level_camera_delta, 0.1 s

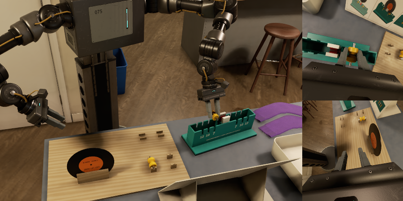R -310 724 801, 68 71 18, 25 0 -97, 34. L 299 799 957, 20 87 -46, -92 0 -40, 29. Base. Camera 956, 2 61 79, 100 -3 0

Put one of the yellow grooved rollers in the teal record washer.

R500500500500500500500 L500502500500499500471 B500500500
